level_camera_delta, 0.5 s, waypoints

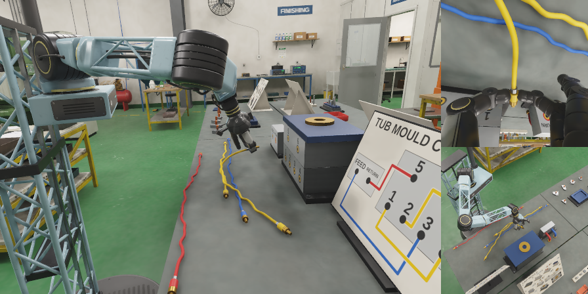R 110 370 1135, 38 92 14, -24 -5 97, 9, tips 0 -19 157, 30 94 176, 0 14 160, -30 94 176. Camera 457, -2 30 95, 100 5 0

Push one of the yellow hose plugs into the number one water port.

R544534459498523511491t500521487i500500500m500465473r500499500
